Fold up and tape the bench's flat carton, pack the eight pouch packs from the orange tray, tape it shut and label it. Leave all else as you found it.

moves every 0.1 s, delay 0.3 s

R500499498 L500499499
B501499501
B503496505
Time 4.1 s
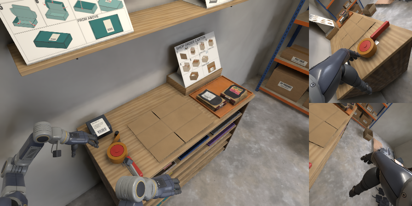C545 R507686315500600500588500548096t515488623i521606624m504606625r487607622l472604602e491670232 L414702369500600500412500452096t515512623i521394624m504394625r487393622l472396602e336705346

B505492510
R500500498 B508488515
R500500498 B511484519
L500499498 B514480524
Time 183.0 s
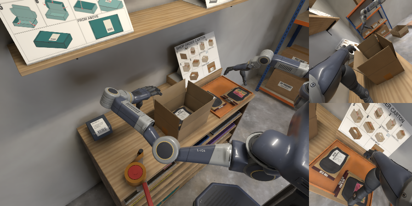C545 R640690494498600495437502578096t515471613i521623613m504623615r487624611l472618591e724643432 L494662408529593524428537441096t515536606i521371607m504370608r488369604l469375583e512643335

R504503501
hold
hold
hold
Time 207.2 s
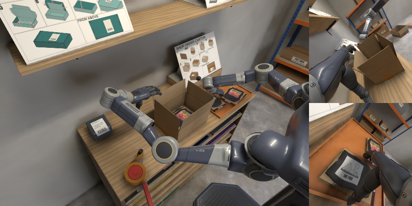C545 R604723489502600501581498558096t516471614i521623613m504622615r487622612l471615594e654648458 L493662408529593523428537441096t515536606i521371607m504370608r488369604l469375583e512643334

hold
hold
hold
hold
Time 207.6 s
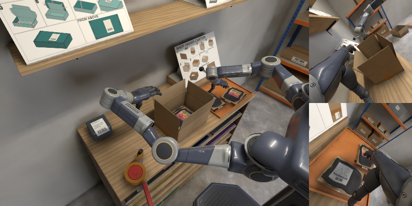C545 R605705487501600501581498558096t515471612i521623613m504623614r487624611l471619590e657638460 L493662408529593524428537441096t515536606i521371607m504370608r488369604l469375583e512644334

R501499499
hold
R502499499
hold
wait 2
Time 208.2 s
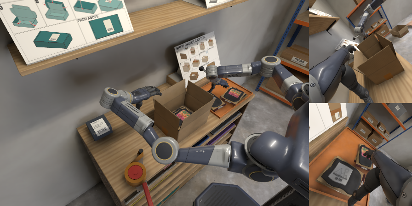C545 R605705487501600501581498558096t515471613i521623613m504623614r487624611l471619590e657638460 L493662408529593524428537441096t515536606i521371607m504370608r488369604l469375583e512644334

R499519502
R498539504e489520497
R499545505500501500500e486522496
R499540505
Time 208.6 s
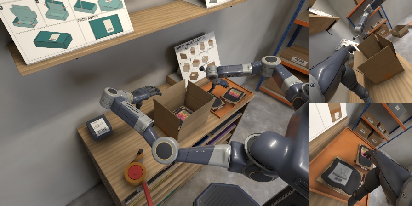C545 R605705487501600501581498558096t515471613i521623613m504623614r487624611l471619590e658638460 L493662408529593524428537441096t515536606i521371607m504370608r488369604l469375583e512644334

R500530502
R501519500
R501509499
hold
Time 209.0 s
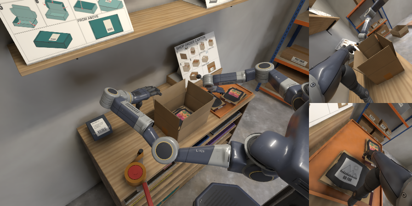C545 R604724489502600501582498557096t515471613i521623613m504623614r487624611l471619590e653647458 L493663408529593524428537441096t515536606i521371607m504370608r488369604l469375583e512644334

hold
hold
R501501500t500501501i500496503m500496503r500494504l500498502
Rt500502502i500495504m500495504l500498503
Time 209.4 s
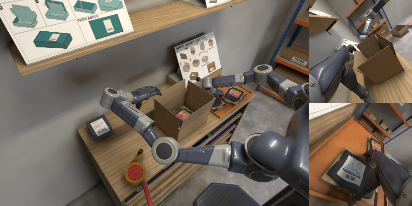C545 R604727489502600501582498557096t515471613i521623613m504623614r487624610l471619590e652651457 L493663408529593524428537441096t515536606i521371607m504370608r488369604l469375583e512644334

R501502499t500502502i500495504m500495504r500494504l500497503
Rt500503502i500495504m500495504r500494504l501496504
Ri500494504m500494504r500494504l500494505
Rt500503502i500493504m500494503r500494504l500495504
Rt500504502i500493504m500494503r500493504l500495503
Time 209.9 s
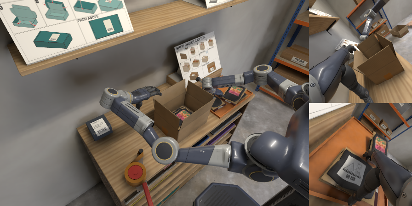C545 R604728489502600501582498557096t515473615i521617617m504618619r487620614l472615594e652651457 L493663408529593524428537441096t515536606i521371607m504370608r488369604l469375583e512644334

Rt500503502i500498501m500495503r500493504l500496503
Rt500499499m500495503r500493504l500495503
Rt500502501i500493503m500499500r500491504l500494504
R501500500t500510504i500491504m500498500r500491503
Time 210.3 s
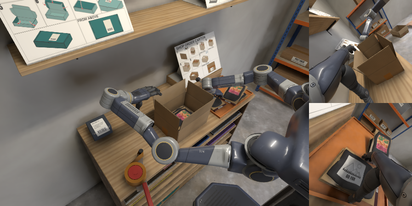C545 R604728489502600502582497557096t515476617i521613621m504611623r487616617l472609599e652651457 L493662408529593524428537441096t515536606i521371607m504370608r488369604l469375583e512644334

R501495500t500517506i499488504m500497499r500493502
R501471500t500518506i499486505m500495501r500501499e505484504
R501449499t498516505i499485505m500494501e507472506
R502460499t497514503i500483505r501500500
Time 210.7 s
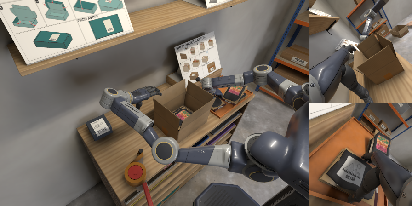C545 R604728489503600502582497557096t516477618i521612622m504610624r487609621l472603603e652651457 L493663408529593524428537441096t515536606i521371607m504370608r488369604l469375583e512644334

Rt497513503m501492501r501500500
R501499500i500484505
R500500500
hold
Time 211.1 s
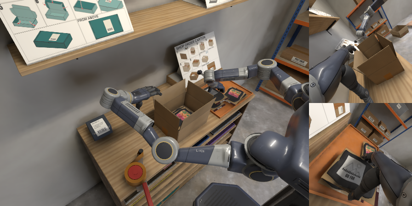C545 R604713489501600501582498557096t516481620i521613621m504611623r487611619l472602603e655642459 L493663408529593524428537441096t515536606i521371607m504370608r488369604l469375583e512644334

hold
R497478498499487501500t498511503m500491502
R493458497498474503500
R492449497498468504500i499482506e526465502
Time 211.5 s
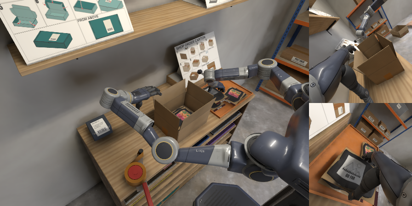C545 R604713489501600501582498557096t516481620i522613621m504612623r488612619l472602603e655642459 L493663408529593524428537441096t515536606i521371607m504370608r488369604l469375583e512644334

R492450496498468504500e527466500
R490451495498468504500e525472498
R488454495498468504500e523478497
R487458493498469503500e519483496
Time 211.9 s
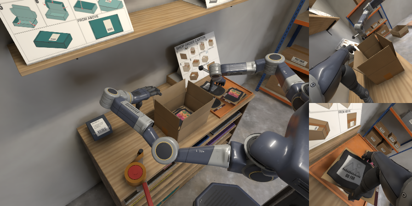C545 R600696488498600498555503584096t516481620i522613621m504611623r488612619l472602603e666629460 L493663408529593524428537441096t515536606i521371607m504370608r488369604l469375583e512644334

R485458490499470503500t498511502e515485496
R480462484499470502500
R473466478498471501500e494503501
R465475470498475500500e478506503
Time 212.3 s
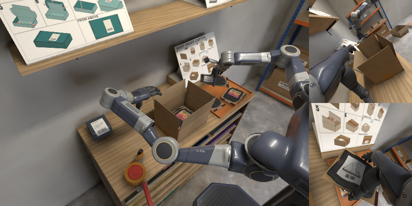C545 R595678486495600494516507599096t515480620i522613621m504611623r488612619l472602603e673622459 L493663408529593524428537441096t515536606i521371607m504370608r488369604l469375583e512644334

R457485463497480498500e463501502
R449491454497482497500e449497499
R443495447497483496500e440496494
R441496445498484496500t498509502m500490502e434496487
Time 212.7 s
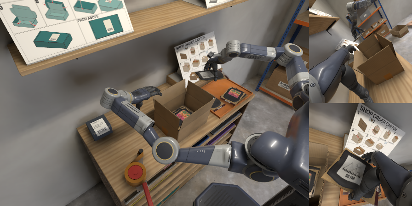C545 R584664477496599490473509596096t516481619i522613621m504611623r488612619l472602603e671621459 L493662408529593524428537441096t515536606i521371607m504370608r488369604l469375583e512644334

R443498447498485496500e436498481
R452507454498487497500e445503480
R464519465498490498500i499481506e460511484
R480540480499494499500e478522493
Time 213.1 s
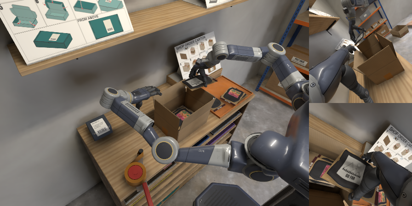C545 R556661452507599485448516584096t516481619i522613621m504611624r488612619l472602603e640618454 L493663408529593523428537441096t515536606i521371607m504370608r488369604l469375583e512644334

R492556492499497500500e491530500
R499564499e498534503
R502566500e499533502
R502567500t498509502r499500500e500534500
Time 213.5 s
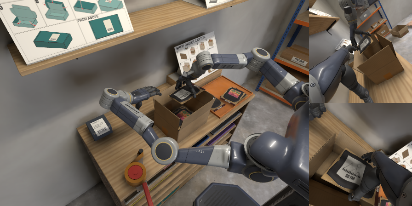C545 R542674439513598485438520576096t515480619i522612621m504610624r488612619l472602603e628626450 L493663407529593524428537441096t515536606i521371607m504370608r488369604l469375583e512644334

R502563500e499533498
R502546500m500492501r500497501e498524497
R502528500
R502512500
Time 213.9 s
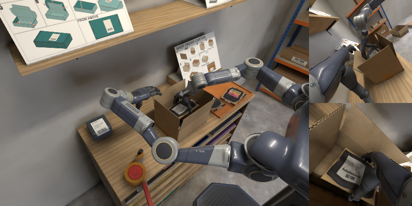C545 R542699439513598484438521575096t515480619i522612621m504610624r488612619l472602603e628637450 L493663408529593523428537441096t515536606i521371607m504370608r488369604l469375583e512644334

hold
hold
hold
R501499500
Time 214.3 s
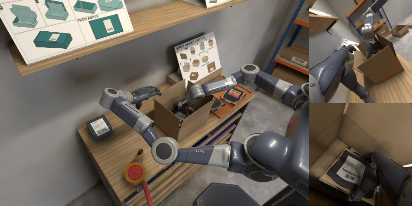C545 R542714439513598484438521575096t515480619i522612622m504610624r487610620l472602603e628645449 L493663408529593524428537441096t515536606i521371607m504370608r488369604l469375583e512644334

Rt497507502i499486505m500494501
Rt499502501i500495502m500498501r500499500
R502500499t500499500i500501500m500501500r500501500l500501499
Rt500498499i500502499m500502499r500503499l500502498
R501498500t500497498i500503498m500503497r500504498l500504498
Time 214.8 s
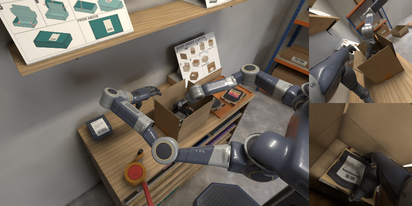C545 R542714439513598484438521575096t515480619i522612621m504610624r487610620l472602603e628645449 L493663408529593524428537441096t515536606i521371607m504370608r488369604l469375583e512644334

R501491500t503496497i500504497m500504497r500504497l500505497
R501482500t499492495i500510492m500511492r500507494l499513490
R502465500t496495496i499508493r500508494
R502447500t498498498i499504496r500507495e499472502
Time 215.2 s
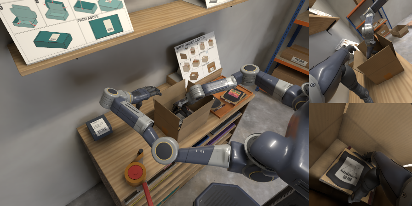C545 R542714439513598484438521575096t515476617i522615620m504613622r487614618l472606601e628645449 L493663408529593524428537441096t515536606i521371607m504370608r488369604l469375583e512644334

R502432500l500504496e500464501
R502423500l500503497e498463498
R505423502t501500500e501463497
R511431507500500501500l499503497e507467499
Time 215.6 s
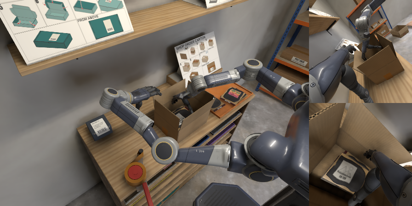C545 R542696439513598484438520576096t514471613i521623613m504623615r487623611l471616593e629637450 L493663408529593524428537441096t515536606i521371607m504370608r488369604l469375583e512644334

R527452523501500502500e527480510
R543475537502500504500e547493519
R556492549502500506500e563503522
R561501554502500506500e572510518
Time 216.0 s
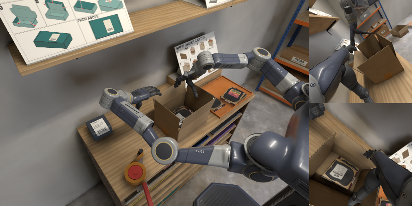C545 R545664441511598485437519576096t515471613i521623613m504623615r487623611l472618592e631621450 L493663407529593524428538441096t515536606i521371607m504370608r488369604l469375583e512644334

R563504554502501506500e573517511
R563505552503501506500e570521503
R564509545503500505500e569522495
R567515536502500504500e566523487
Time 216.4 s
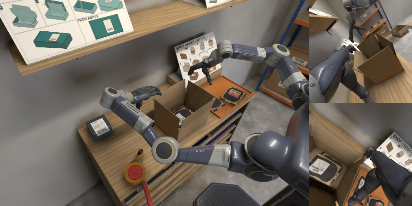C545 R572662466502599489437510577096t515471613i521623613m504623615r487623611l472618592e666623460 L493662408529593524428537441096t515536606i521371607m504370608r488369604l469375583e512644334

R571523524502501502500e566525479
R573530514502501501500e566529470
R574533509502501501500e561532462
R573536509502501500500e553531457
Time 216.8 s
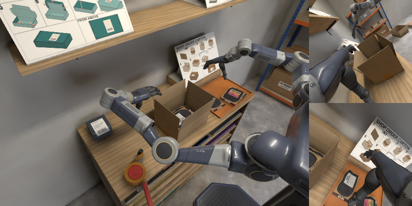C545 R601669483496600492436503577096t515471613i521623613m504623615r487623611l472618592e697634454 L493663408529593524428537441096t515536606i521371607m504370608r488369604l469375583e512644334

R567541513503501499500e541530457
R560546517503500498500e529530461
R554552523504500497500e517529468
R547553525504501496500e509525476
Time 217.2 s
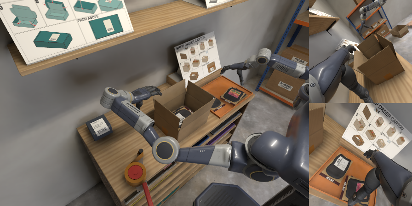C545 R628682487495600496437500578096t515471613i521623613m504623615r487623611l472618592e717644440 L494662408529593524428537441096t515536606i521371607m504370608r488369604l469375583e512644334

R528533516
R510510504
hold
R499498498501500500500
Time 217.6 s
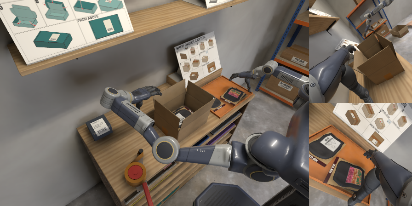C545 R650704497499600500438499578096t515471613i521623613m504623615r487623611l472618592e726657425 L494662408529593524428537441096t515536606i521371607m504370608r488369604l469375583e512643335

hold
R499503500500499500500
R495519503500495500500
R490536505500490500500
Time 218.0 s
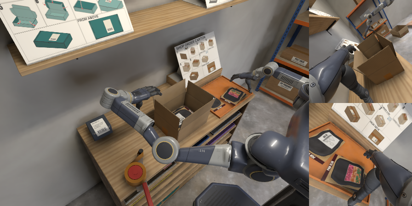C545 R651705497499600501438498578096t515471613i521623613m504623615r487623611l472618592e726658424 L493663408529593524428537441096t515536606i521371607m504370608r488369604l469375583e512643335

R488543505500489500500e486518508
R489540504501490500500e487516507
R495530502501494500500
R499519500
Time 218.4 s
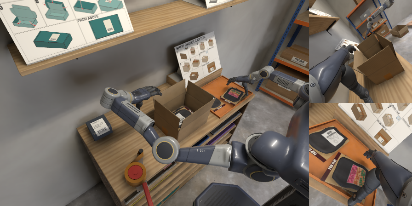C545 R648716499499600501430499572096t515471613i521623613m504623615r487623611l472618592e724662425 L493662408529593524428537441096t515536606i521371607m504370608r488369604l469375583e512643335

R501509499
R500502499
hold
R500499499
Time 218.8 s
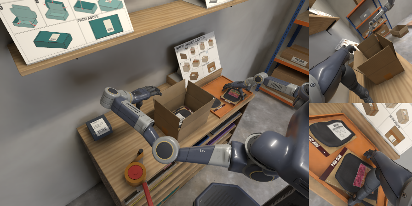C545 R646728500499600501425498566096t515471613i521623613m504623615r487623611l472618592e719668427 L493662408529593524428537441096t515536606i521371607m504370608r488369604l469375583e512644335

Rt500505502i500496503m500495503r500496503l500495504
R501500499t500505503i500495504m500494504r500495504l500495505
Ri500495504m500495504l500495504
Rt500500501i500494504m500495504r500495503l500492506
Rt500501500i500494504m500495503r500495503l500496503
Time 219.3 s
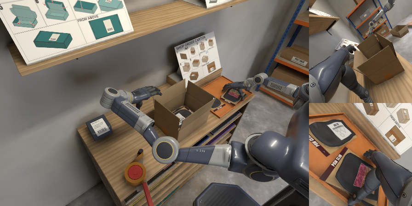C545 R645728500499600501425498566096t515472614i521622614m504622615r487622611l472616593e719669427 L493663408529593524428537441096t515536606i521371607m504370608r488369604l469375583e512644335

Rt500502501i500494503m500494503r500495503l500496503
R500500499t500505502i500494503m500494503r500496503l500494504
Rt500503502i500499501m500495503r500496503
Rt500499499m500498501r500495503
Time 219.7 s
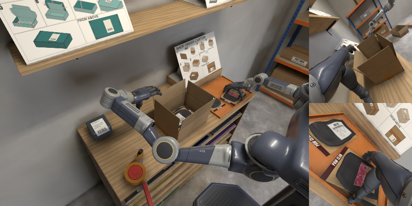C545 R646728500499600501425498566096t515475616i521615619m504615621r487616616l472607600e719669427 L493662408529593524428537441096t515536606i521371607m504370608r488369604l469375583e512644335

R500501500t500505502i500496501r500495503l500502499
Rt500512504i500492502m500498499r500498501
R501499499t500518506i500491503m500497500r500497501
R500493499m500496501r500495501
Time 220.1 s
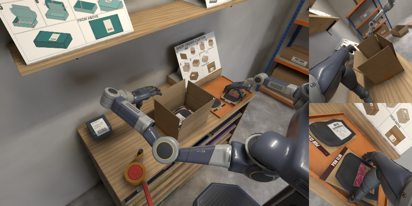C545 R646728500499600502425498566096t515477617i521613621m504611624r487611620l472601604e719669427 L493662408529593524428537441096t515536606i521371607m504370608r488369604l469375583e512644335

R499470500t498514504i500490503m500495501
R500449500t496511502i500487504m500492501e508475507
R501461498t495510502r501494502
R501486498
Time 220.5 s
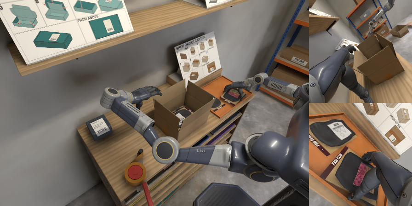C545 R646727500499600501425499566096t518482620i521614620m504612622r487611620l472604602e720668427 L493662408529593524428537441096t515536606i521371607m504370608r488369604l469375583e512644335

R500498499
hold
R498495498
R486472490498502501500t495510502
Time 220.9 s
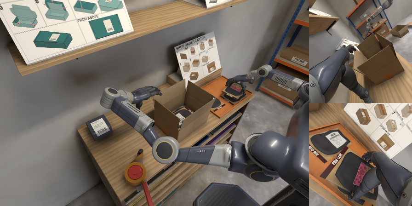C545 R646713500499600502425498566096t517482620i521613620m504612622r487611620l472604602e722661428 L493662408529593524428537441096t515536606i521371607m504370608r488369604l469375583e512644334

R471448481497503502500e497474517
R462439478497503502500e493468523
R458441478496503502500e486466527
R451448481496503501500
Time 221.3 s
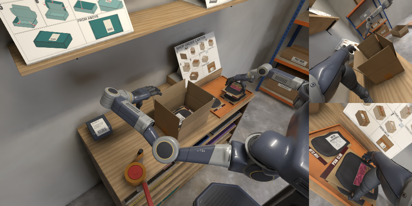C545 R641705498497600500427498568096t516481620i521613620m504612622r487612620l472604602e722656432 L494662408529593523428537441096t515536606i521371607m504370608r488369604l469375583e512644335

R444455484497503501500
R439461485498503500500t495509502i500487505m501492502r501493502e454469537
R436464485498502500500e445467534
R435468480498502499500e439471529
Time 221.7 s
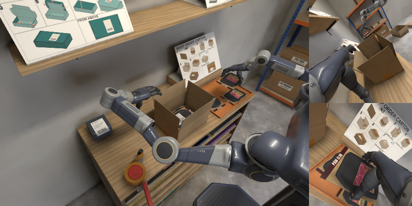C545 R624683490496600495429500571096t515482620i521613620m504612622r487612620l472604602e716645441 L493662408529593524428537441096t515536606i521371607m504370608r488369604l469375583e512643335

R437474474498502498500e437473522
R439482464499502497500t497509502e436477515
R441488457499501496500e433477508
R443493451498501495500e432482502
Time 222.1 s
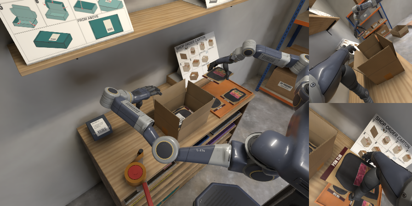C545 R596667483496600492432503573096t514481619i521613621m504612623r488611620l472604602e693631455 L493662408529593524428537441096t515536606i521371607m504370608r488369604l469375583e512643334

R444495448498501495500e429486495
R445497448499501495500t498509502r500494502e428488487
R447499450499501495500e430492480
R456508458498501496500e441500479
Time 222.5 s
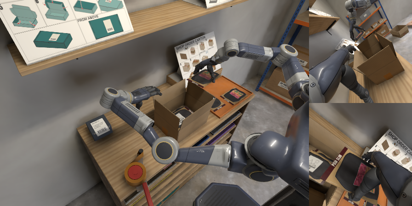C545 R567661462504599489435511575096t514480619i521612621m504611623r488611620l472604602e657620458 L493662408529593524428537441096t515536606i521371607m504370608r488369604l469375583e512643334

R467521468499501498500e457509483
R482540482500500499500e475520492
R494554493e490527500
R500561498t499508502e497532503
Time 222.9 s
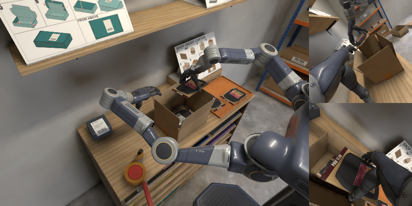C545 R548662444510599487437517576096t515480619i521612621m504611623r488611620l472604602e636618452 L493663408529593524428537441096t515536606i521371607m504370608r488369604l469375583e512644334

R502563499e498531502
R502562500e497531500 Le501499503
R501557500e496531498
R501543499e496523497
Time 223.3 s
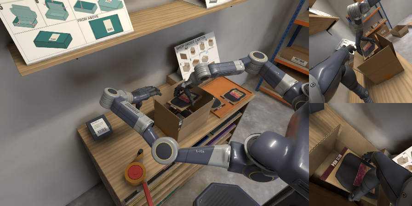C545 R542688439512598487437518576096t515480619i521612621m504611623r488611620l472604602e629631450 L493663408529593524428537441096t515536606i521371607m504370608r488369604l469375583e512644334

R502527499
R502511500
hold
hold
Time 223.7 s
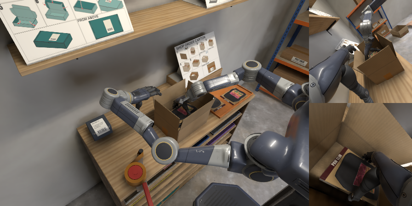C545 R542710438512598487437518576096t516480619i521612621m504611623r488611620l472604602e628641450 L493663408529593524428537441096t515536606i521371607m504370608r488369604l469375583e512644334

R502499500
hold
R502499500499500500500
Rt499504501i500493502m500497500r500497501
R501500500t499500500i500500501m500500501r500500501
Rt500499499i500502499m500502499r500502499l500501499
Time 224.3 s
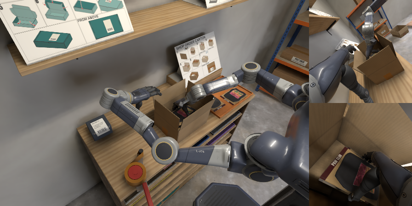C545 R542712439511598487437517576096t516480619i521612621m504611623r488611620l472604602e628642450 L493663408529593524428537441096t515536606i521371607m504370608r488369604l469375583e512644334

Rt500498498i500502498m500503498r500503498l500503498
R501495500t503496498i500505497m500504497r500503497l500504497
R502488500t498494496i500511492m500508494r500507495l499511492
R502474500t498494496i500506495m500509494r500510492l499515488
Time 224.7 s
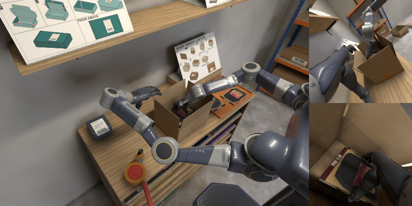C545 R542712439511598486437518576096t516478618i521614621m504612623r488612620l472603603e628642450 L493663408529593524428537441096t515536606i521371607m504370608r488369604l469375583e512644334

R502456500t497496497i500505494m500506495r500508494e501478502
R501439499t500498499i500503497e499469500
R501426499e499464498
R504423502e501464497
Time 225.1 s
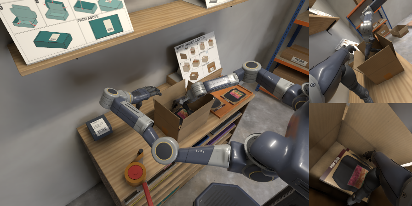C545 R542704439511598486437518576096t515472614i521620616m504622616r488621613l472616594e629636450 L493663408529593524428537441096t515536606i521371607m504370608r488369604l469375583e512644334

R510428506500499500500e508468499
R522446517501495502500e526477508
R539470534501491504500e549492519
R553489547501488506500e568508524
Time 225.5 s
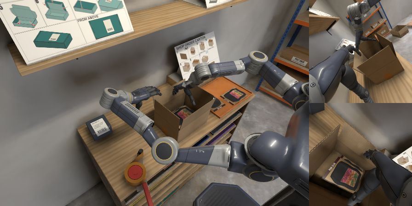C545 R543676439511598486437518576096t515470613i521623613m504623614r488624611l471619590e630624450 L493663408529593524428537441096t515536606i521371607m504370608r488369604l469375583e512644334

R560499553501486507500e578518520
R562504554502485507500e577525511
R561505552502486506500e571529502
R555509546502484506500e561532495
